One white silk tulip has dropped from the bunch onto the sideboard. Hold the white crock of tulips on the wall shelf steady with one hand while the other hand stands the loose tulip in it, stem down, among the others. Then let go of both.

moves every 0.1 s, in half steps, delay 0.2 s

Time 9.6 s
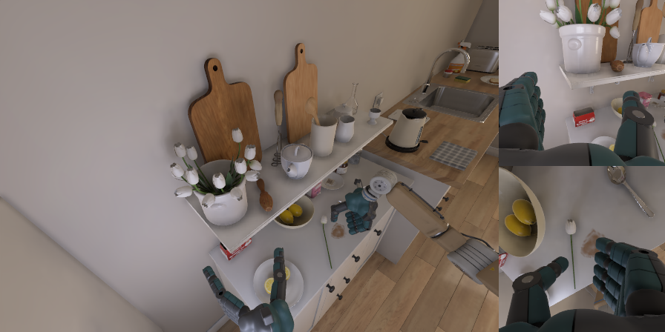C540 R585716399466594508593534490050t500460681i543536684m514536684r486536684l457536684e653678329 L485647317466500594594500534156t500597680i543407683m514407683r486407683l457407683e535711210

R468532551
R473532538502500499500
R478532521
R483534510
R487530501
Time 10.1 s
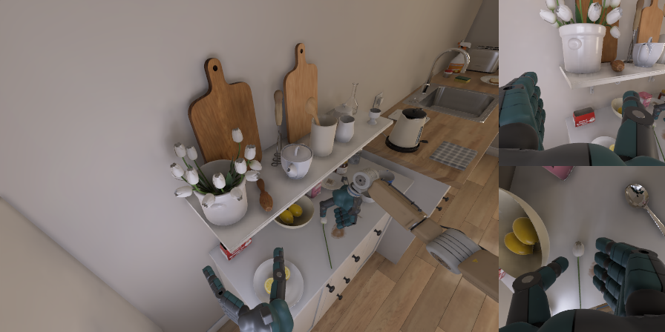C540 R577724412466594507593534490050t500460681i543536684m514536684r486536684l457536684e636669333 L485647317466500594594500534156t500597680i543407683m514407683r486407683l457407683e535711211

R493520496
R497506495
R500504494502500501500i500501500m500501500r500501500l500501500
hold
hold
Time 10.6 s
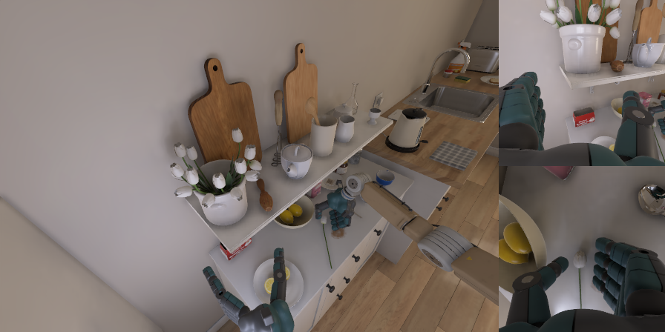C540 R574732415467594508594534490050t500460681i543536684m514536684r486536684l457536684e629666333 L485647317466500594594500534156t500597680i543407683m514407683r486407683l457407683e535711210

Rt500506499i500495500m500495500r500495500l500495500
Rt500512499i500489500m500489500r500489500l500489500
Rt500513499i500488500m500488500r500488500l500488500
Rt500512500i500489500m500489500r500489500l500489500
R500498492502500501500t500512500i500489500m500489500r500489500l500489500
